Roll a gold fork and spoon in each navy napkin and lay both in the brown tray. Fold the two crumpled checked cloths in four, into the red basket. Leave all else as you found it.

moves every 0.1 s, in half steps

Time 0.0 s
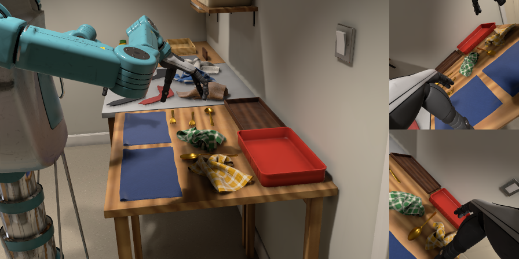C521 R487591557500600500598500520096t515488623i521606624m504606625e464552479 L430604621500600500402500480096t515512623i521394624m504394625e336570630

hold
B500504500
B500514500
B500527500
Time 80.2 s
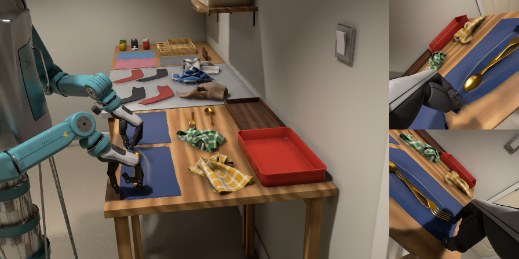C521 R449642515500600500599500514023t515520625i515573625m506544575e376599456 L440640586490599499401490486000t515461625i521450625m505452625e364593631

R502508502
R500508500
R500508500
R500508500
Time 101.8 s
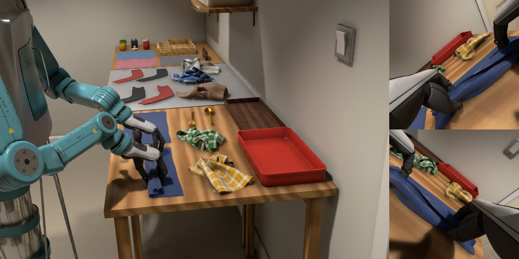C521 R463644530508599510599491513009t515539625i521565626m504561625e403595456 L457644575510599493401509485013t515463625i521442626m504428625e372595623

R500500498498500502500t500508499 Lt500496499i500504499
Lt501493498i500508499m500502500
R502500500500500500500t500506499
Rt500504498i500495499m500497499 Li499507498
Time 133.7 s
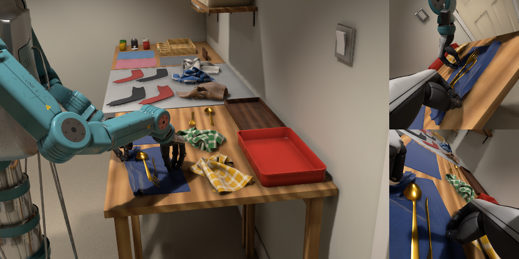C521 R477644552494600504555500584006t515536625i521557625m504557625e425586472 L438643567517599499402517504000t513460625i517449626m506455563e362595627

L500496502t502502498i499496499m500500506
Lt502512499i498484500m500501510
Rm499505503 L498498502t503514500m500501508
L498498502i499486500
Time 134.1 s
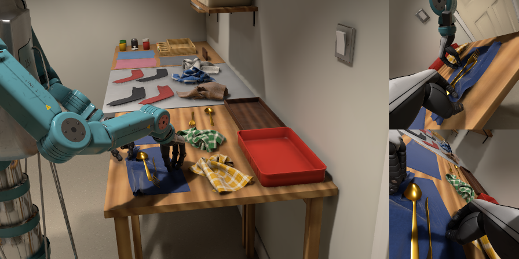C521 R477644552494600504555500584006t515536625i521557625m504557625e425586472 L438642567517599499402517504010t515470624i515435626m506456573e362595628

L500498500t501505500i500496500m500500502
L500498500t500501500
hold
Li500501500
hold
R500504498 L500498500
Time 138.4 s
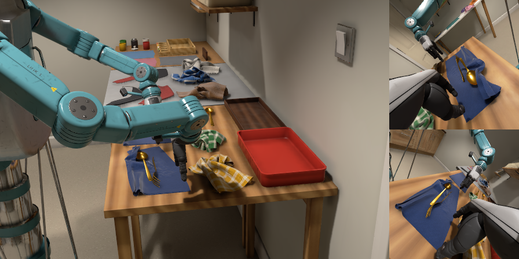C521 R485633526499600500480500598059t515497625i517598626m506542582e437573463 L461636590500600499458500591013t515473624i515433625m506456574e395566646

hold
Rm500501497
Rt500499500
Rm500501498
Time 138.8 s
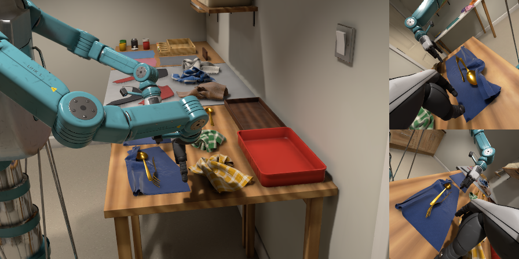C521 R485633526499600500480500598070t515488623i515602625m506543575e437573463 L461636590500600499458500591013t515473624i515433625m506456574e395566646

Ri500503499
hold
Rt500504501i500496501
R500504500t500509501i500489501
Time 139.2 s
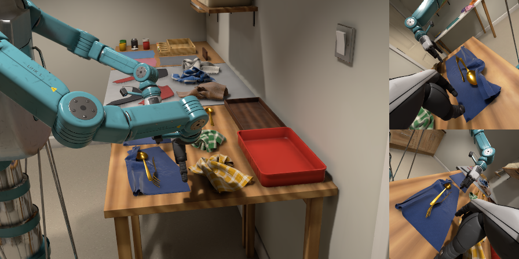C521 R485633526499600500480500598067t515490624i515600625m506543574e437573463 L461636590500600499458500591013t515473624i515433625m506456574e395566646

R500506500500498498500t500511501i500488501
R500508500t500514500i500492499
R500508500t500512500i500492499
R500506500t500513500i500490500
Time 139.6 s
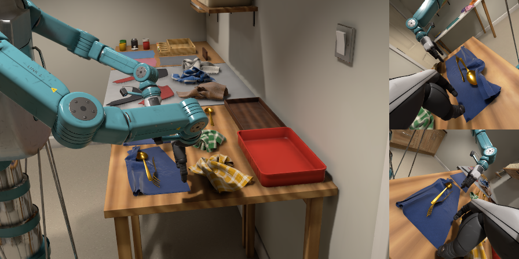C521 R485635526500600500479500598045t515505624i515588625m506543574e437573463 L461636590500600499458500591013t515473624i515433625m506456574e395566646

R500506500t500513500i500488500
R500508500500498500500t500512500i500488500
R500506500t500511500i500488500
R500502500t500509500i500488500
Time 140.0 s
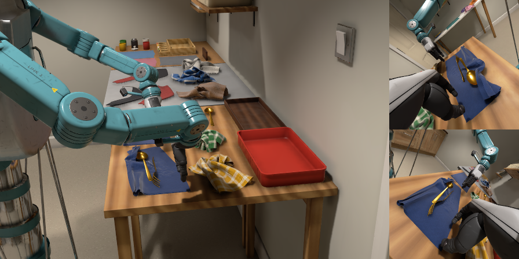C521 R485636526500600500478500598024t515519624i515573626m506543574e437573464 L461636590500600499458500591013t515473624i515433625m506456574e395566646

Rt500508500i500495500
Rt500501500
Rt500504499i500492498m500500499
Rt500501500i500497500m500501500
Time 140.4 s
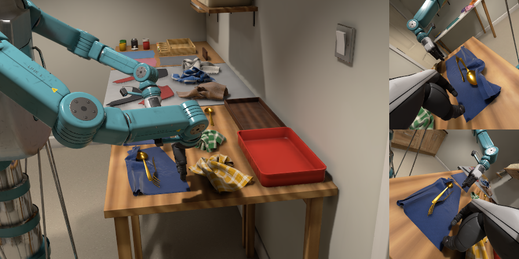C521 R485636526500600500478500598015t515524624i515566625m506543574e437573464 L461636590500600499458500591013t515473624i515433625m506456574e395566646

Rt500503499i500497499
Rt501510498i501492498m500500498
Rt500502500i500501500m500500501
Rt500503500i500497500m500499500
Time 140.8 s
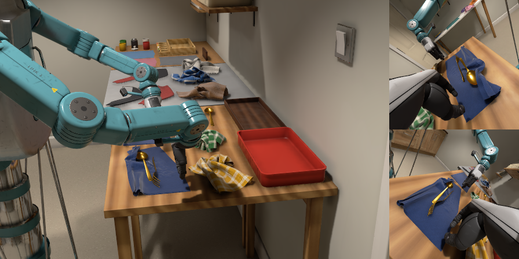C521 R485636526500600500478500598008t516530623i516562624m506543573e437573464 L461636590500600499458500591013t515473624i515433625m506456574e395566646

Rt499496502i499505502m500500502
Ri499503501
Rt500498501
hold
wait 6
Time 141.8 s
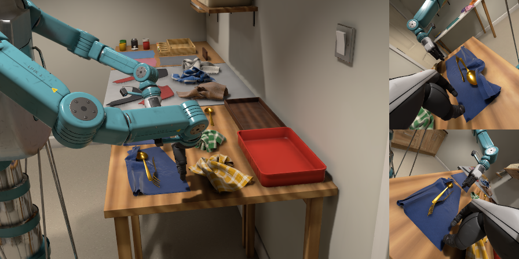C521 R485636526500600500478500598013t515527625i515566626m506543574e437573464 L461636590500600499458500591013t515473624i515433625m506456574e395566646

R486498497 L492496488500502500500
R474494497 L482494478500506500500
R469494494 L479492473500508500500
R469494494500498500500 L479492473502508500500
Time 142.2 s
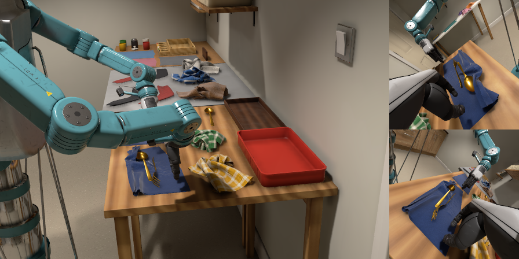C521 R480635525500600500478500598013t515527625i515566626m506543574e434575459 L458635585500600500462500593013t515473624i515433625m506456574e395566647

R468494495 L481492474500508500500
R468494495 L481492474500508500500
R468494495 L479494475500508500500
R471494494 L479492473500508500500
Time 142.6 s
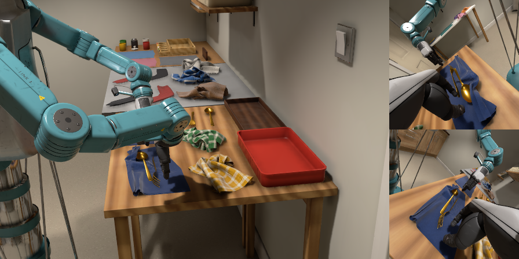C521 R473634524501600500477500597013t515527625i515566626m506543574e431576454 L453633580500600500468500595013t515473624i515433625m506456574e395566646

R471494494500498500500e489496473 L479492473500508500500
R468494495 L479492473500508500500
R468496495 L479492473500510500500
R468502497 L481494474500508500500
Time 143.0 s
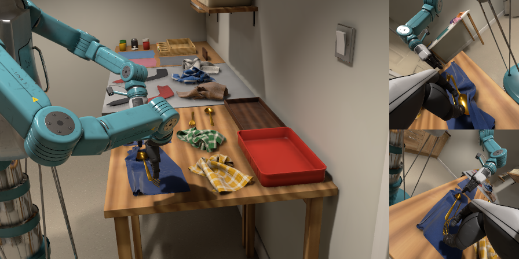C521 R466633523501600500477501597013t515527625i515566626m506543574e428575448 L449632574500600500474500597013t515473624i515433625m506456574e395566646

R468504495 L483498472500506500500e509498494
R470504498 L483504472
R470506498 L486508470
R468506497 L488510471
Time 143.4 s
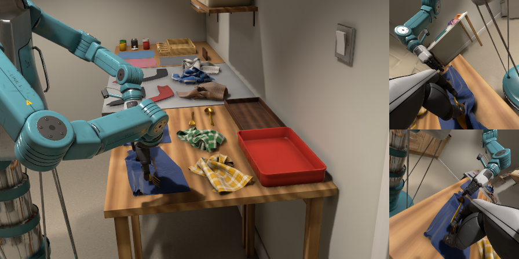C521 R459634522501600500477501597013t515527625i515566626m506543574e425576445 L446633568500600500476500597013t515473624i515433625m506456574e397567644

R468506497 L488510469
R470506496 L488510469
R476512497 L489514475
R484518499 L492518480
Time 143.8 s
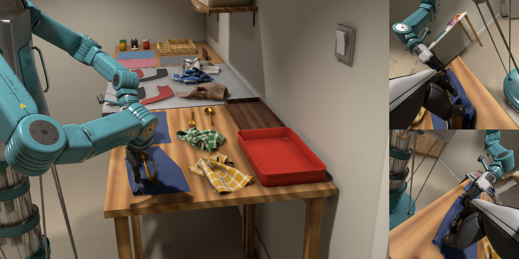C521 R454636522501600500476500597013t515527625i515566626m506543574e422577442 L443635562500600500476500597013t515473624i515433625m506456574e397570641

R492524500 L496526489
R496530499 L498532498
R500532500 L500534500
R500530500 L500532500
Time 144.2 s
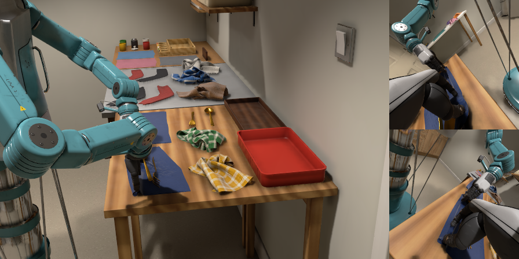C521 R453642522501600500476500597013t515527625i515566626m506543574e420579443 L443642561500600500476500597013t515473624i515433625m506456574e397573638

R500518500 L500520500
hold
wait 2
R500502500
R500504500 L500502500
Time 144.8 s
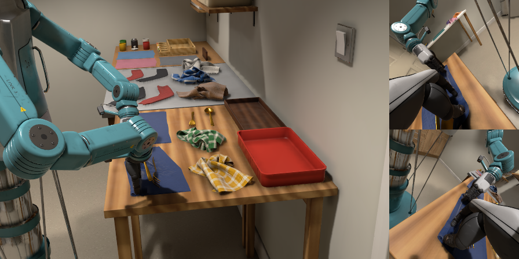C521 R453644521501600500476500597013t515527625i515566626m506543574e420580444 L443644561500600500476500597013t515473624i515433625m506456574e397574638

L500506500
R500504500 L500508500
L500508500
R500504500t500501500 Lt500499500
R500506500
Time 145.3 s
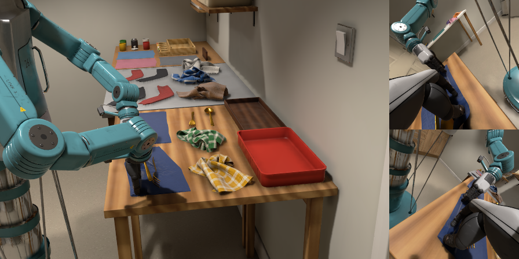C521 R453644521501600500477501597013t515527624i515566625m506543574e420580444 L443644561501600500476500597013t515474624i515434625m506456574e397574637

Rt500501499
hold
Li499500500
Ri500501500 Lt500498500
Rt500502500i500498500 Lt500496500i500502500
R500506500t500503500i500495500 Lt500494500i500505500
R500506502 L500506500
R500506502t500503500i501495500 L500506498t500494500i501505500
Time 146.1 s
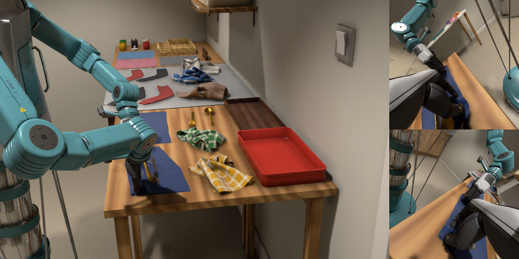C521 R453644522501600500476500597009t515529624i515563626m506543574e420580444 L443644561501600500476500597008t515470625i515437625m506456574e397574637

R500506502t500503501i501494500 L501506496t500495500i501505500
Lt500495500i501505500
R500506500t500504500i501494500 L498506498t500494500i500505500
R500508502t500506500i501494500 L498506498t500494500i500506500
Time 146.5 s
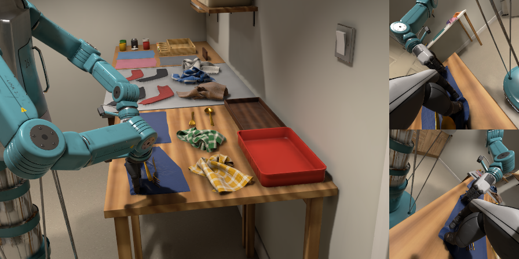C521 R453644523501600500477500597005t515531625i516559626m506543574e420580445 L443644560501600500476500597002t515466625i516441626m506456574e397574636

Rt500506500i501493500 L498508498t500494500i500506500
R498506502t500505500i501493499 L500508498t500494499i501507499
Rt500506499i501493498 Lt500493499i501507498
Rt500507499i501493498 L498506500t500497499i501508498
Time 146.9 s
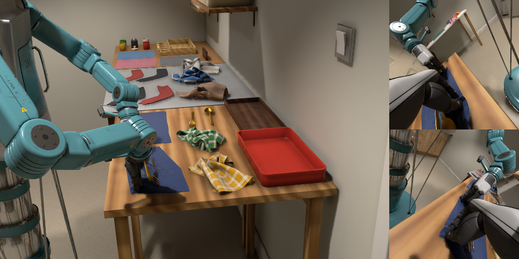C521 R453644523501600500476500597000t515536625i517552626m506544574e420581445 L443644559501600500476500597000t515461625i516446626m506456574e398574636

R500508500 Lt500493498
Rt501508497i501493497m500500499 Lt501486495i502515495m500500498
Rt501516494i502484494m500500497 Lt502478492i504522491m500500497
R500506500t503523491i504478490 Lt502477491i504523490m500500497
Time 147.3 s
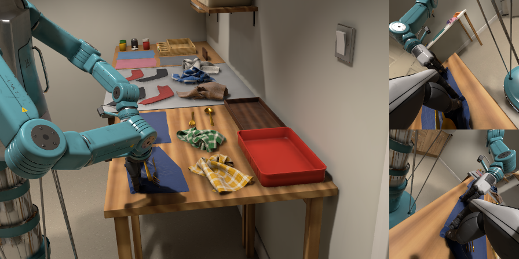C521 R453644523501600500476501597000t515537625i517551626m506544574e420581445 L443644559501600500476500597000t515461625i516446626m506456572e398574636

Rm500500497 Lm500500497
Rm500500497 L498508502t502477491m500500497
Rm500500497 Lm500500497
Rm500500497 L498508502m500500497
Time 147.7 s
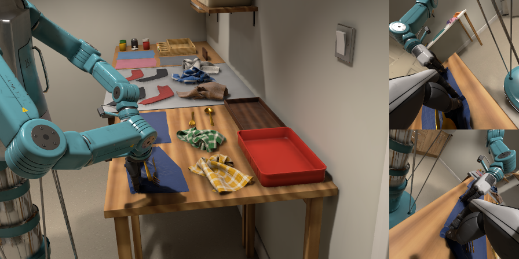C521 R453644524501600500476500597000t515537625i517551625m506544569e420581445 L444644559501600500476500597000t516460625i517446626m506456568e397574636

Rt502523491m500500497 Lm500500497
R500504498m500500497 L498506502m500500497
R500500498m500500497 L498502502m500500497
R502496498m500500497 L500496502m500500497
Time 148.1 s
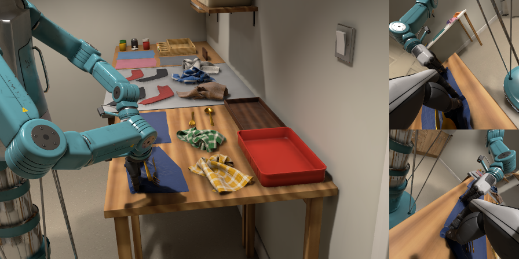C521 R453644523501600500476500597000t515537625i517551625m506544566e420581445 L443644559500600500476500597000t516460625i517446626m506456565e398574636

R504490499m500500497 L502492502m500499498
R504486501m500501498 L504488501
R502486500 L504486501m500499499
R502488500m500501499 L504486501
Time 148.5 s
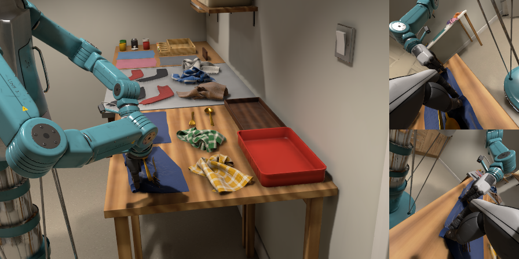C521 R453641523501600500476501597000t515537625i517550625m506545563e421580445 L444641559500600500476500597000t516460625i517446626m506455563e398573637

R504488501 L502488500
R504488501 L502490500
R502492500 L502494500
L500498500
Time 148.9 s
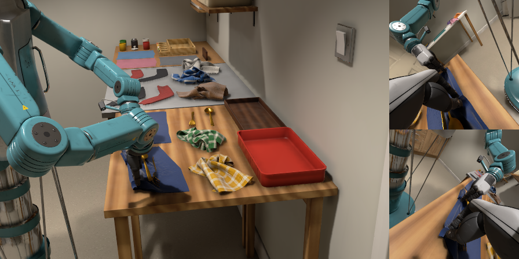C521 R454639523501600500476500597000t515537625i517550625m506545563e421579444 L445640559500600500476500597000t516460625i517446626m506455562e398573637

hold
hold
R506496501500500508500 L505496503498500508500
R510492502499500514500 L511492504497500514500
R514490503497500516500 L516488503497500516500
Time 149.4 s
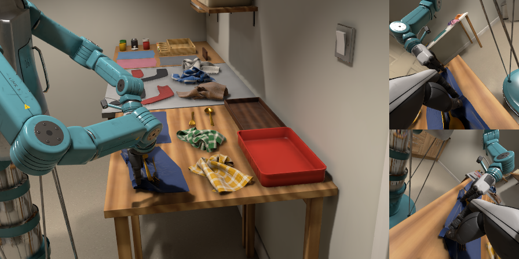C521 R454638524495600500476499597000t515537625i517550625m506545563e423579446 L445639560495600499476500597000t516460625i517446626m506455562e400572636

R514490501497500514500 L514488503497500516500
R514490501497500514500 L514488503497500516500
R514490501497500516500 L513490505497500516500
R514494503497500514500 L516494503497500514500
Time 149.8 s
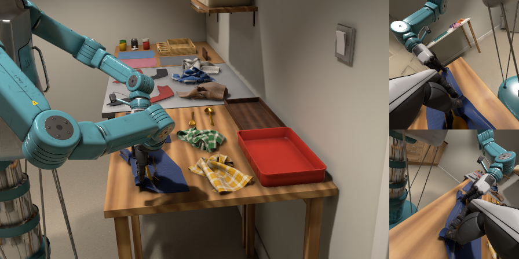C521 R457636524484599497476499597000t515537625i517550625m506545563e427578451 L448636560484599497476499597000t516460625i517446626m506455562e403571634

R516496503498500512500 L518498504498500512500
R516498503498500512500 L518500504498500512500
R518498504498500512500 L518498504498500512500
R518500504498500512500 L518498504498500512500
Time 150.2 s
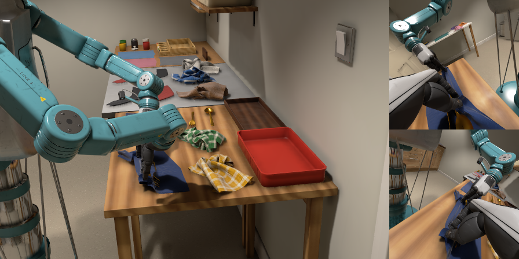C521 R460635525475597496476498597000t515537625i517550625m506545563e431577456 L451636561475597495476499597000t516460625i517446626m506455562e406571629

R516500503496500511500 L518500504498500512500
R516500503496500511500 L518500504498500512500
R516498503498500512500 L518498504498500510500
R518498504498500510500 L518500504498500508500
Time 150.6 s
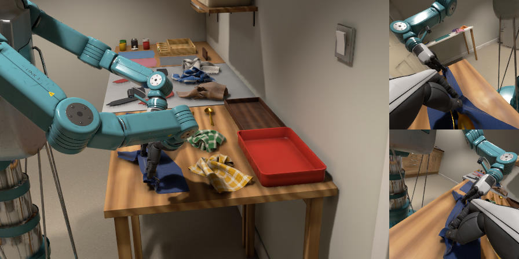C521 R463635525467594494477498597000t515537625i517550625m506545563e435575463 L455635562466594493476499597000t516460625i517446626m506455562e410570624

R516500503498500508500 L516502503498500508500
R516502503499500506500 L516504503501500506500
R514504503 L516506503
R514506503500500502500 L514508503500500502500
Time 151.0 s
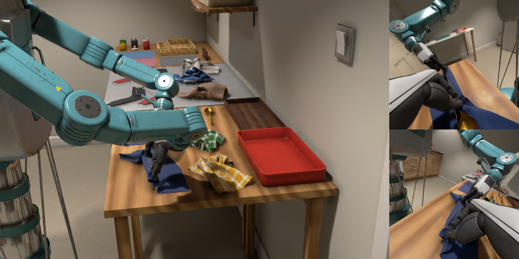C521 R466635526462592493477498597000t515537625i517550625m506545563e437574469 L458636562462592493477498597000t516460625i517446626m506455562e413569619

R514506503 L514508503
R514506503500500502500 L516508503500500502500
R516504501 L515506505
R516506503498500502500 L516506503
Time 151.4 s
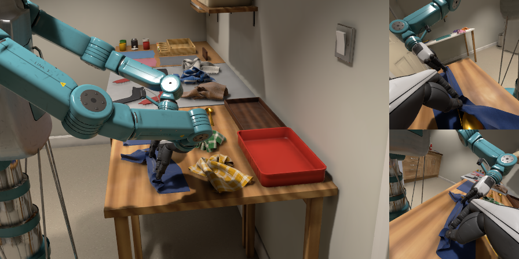C521 R469637526461592493477498597000t515537625i517550625m506545563e439572474 L461638563461592492476499597000t516460625i517446626m506455562e415569613

R514504503498500502500 L514506503500500502500
R508502502
hold
hold
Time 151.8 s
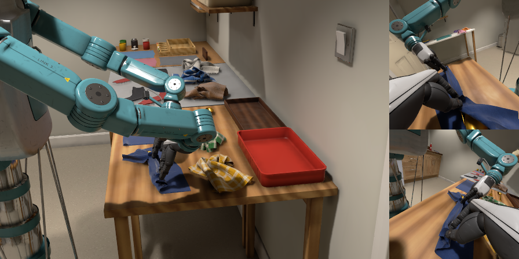C521 R471637527460591492477498597000t515537625i517550625m506545563e441570479 L463638563460591492476499597000t516460625i517446626m506455562e417568609

L500502500
hold
hold
R492498498500500498500 L494496499501500496500
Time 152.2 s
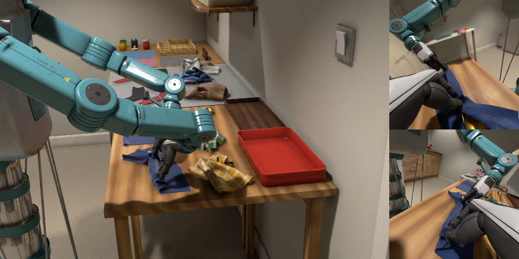C521 R471637527460591492477498597000t515537625i517550625m506545563e441570479 L463638563460591492476499597000t516460625i517446626m506455562e417568609

R484494497501500494500 L484492497502500492500
R480494496502500492500 L480490498502500492500
R480492496502500492500 L480490498502500492500e485500544
R480494496504500493500 L480490496502500492500e488498540
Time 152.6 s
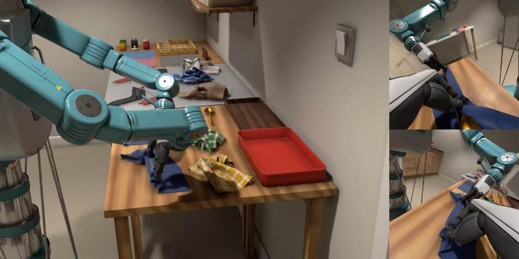C521 R467636526466594493477499597000t515537625i517550625m506545563e437573469 L459636563466594493477498597000t516460625i517446626m506455562e413569619

R480494496504500491500 L480490496502500492500
R478496496502500490500 L478492496502500492500
R478496496502500490500 L478494496502502490500
R478500496502500488500 L478498496502502488500
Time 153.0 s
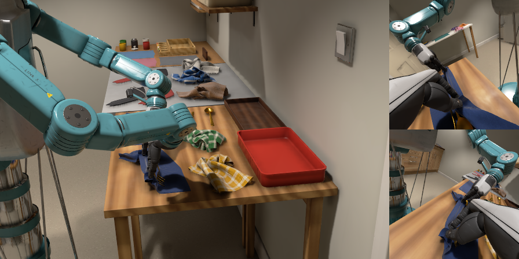C521 R463635525473596495476499597000t515537625i517550625m506545563e433576461 L455635562473596495477498597000t516460625i517446626m506455562e410569626

R478500496502500488500 L478500498502500488500
R478502496502500488500 L478500498502500488500
R480502496503500486500e485500466 L478502496502500488500
R478502496503500486500 L478502496502500488500
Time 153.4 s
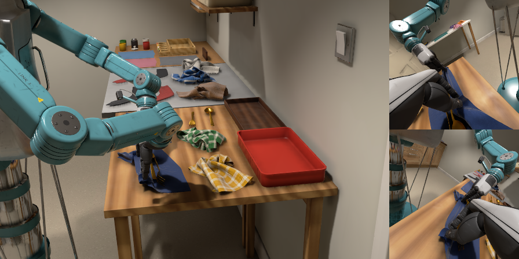C521 R459635525483599496476500597000t515537625i517550625m506545563e429577453 L450635561482598497477499597000t516460625i517446626m506455562e406569632

R478500496502500488500 L478500496500500488500
R480504498504500491500 L478502496500500488500
R482508496504500491500 L480506498502500488500
R484510497502500492500 L482510496502500492500
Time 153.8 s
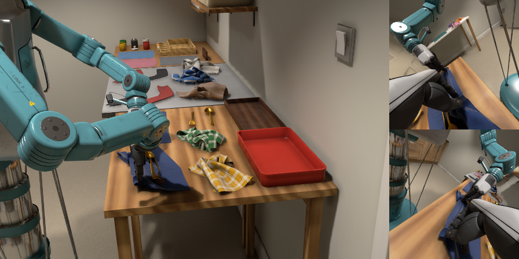C521 R455636524491600499476499597000t515537625i517550625m506545563e425578447 L446636560491600498477499597000t516460625i517446626m506455562e402570636

R486512497501500494500 L484514497501500494500
R486516497501500494500 L484516497501500494500
R486516497501500494500 L486516499501500494500
R486516497501500494500 L486514499501500494500
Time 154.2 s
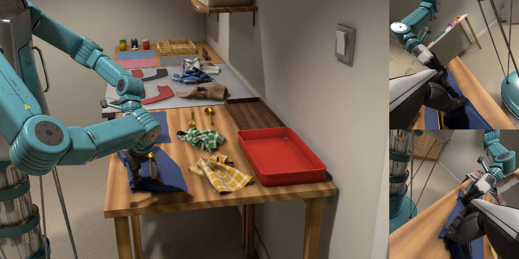C521 R452640523495600499477500597000t515537625i517550625m506545563e422579445 L443639560495600499477500597000t516460625i517446626m506455562e400572637

R488516500501500494500 L486516499501500494500e493502507
R486516499501500494500 L486516497502500492500
R488514498501500494500 L486514497501500494500
L490508498501500496500
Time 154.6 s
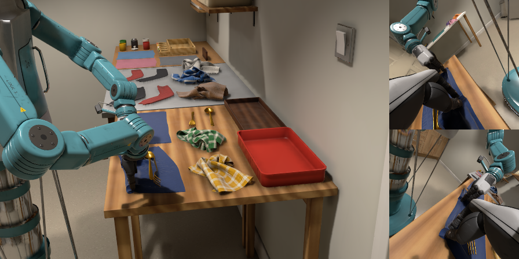C521 R450643523499600500476500597000t515537625i517550625m506545563e420580443 L441643559500600500477500597000t516460625i517446626m506455562e398573638

R498502500
hold
hold
R500500498t502520492i503483492m500500501 L500500502t501480492i502520491m500500501
R501500496t501508496i501495497m500499505 L499500504t500493496i500508496m500501505
